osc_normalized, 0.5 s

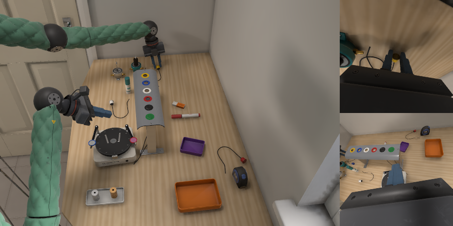R 538 -36 282, 81 -8 -58, -10 -100 0, 0. L 981 453 17, 9 -24 -97, 94 -30 16, 20. Base. Camera 341 -825 1078, 35 61 -71, 88 -48 1

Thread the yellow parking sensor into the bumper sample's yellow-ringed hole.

[0.000, 0.000, 0.000, 0.000, 0.000, 0.000, 1.00, -0.034, 0.000, 0.216, 0.007, -0.017, -0.013, 0.99, 0.000, 0.000, 0.000]
